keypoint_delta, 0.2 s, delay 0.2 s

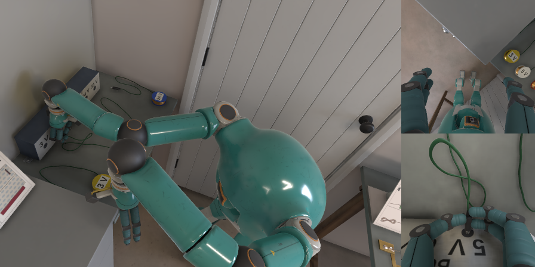R -320 953 717, 1 100 0, -20 0 -98, 4, tips 0 -11 128, 12 9 129, -12 11 130. L -40 713 330, 0 100 0, -39 0 92, 126, tips 0 75 145, 12 -74 147, -12 -74 147. Base. Camera 986, 16 75 65, 98 -21 0

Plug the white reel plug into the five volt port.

R490500504498500495500500504t500513492i500489494m500488493 L500500500 B500500500
